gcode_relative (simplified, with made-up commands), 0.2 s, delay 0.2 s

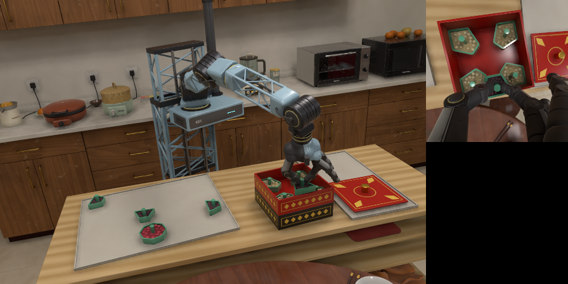R 907 -77 166, -20 22 -96, 52 85 9, 10, tips 0 -18 175, 30 107 170, 0 16 178, -30 107 170. Base. Camera 1674 -870 782, -79 47 -39, 54 84 -9

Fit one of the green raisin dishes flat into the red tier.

G91 G1 X-0.3 Y-0.6 Z-11.6 A0.0 B0.0 C0.0 S0.0
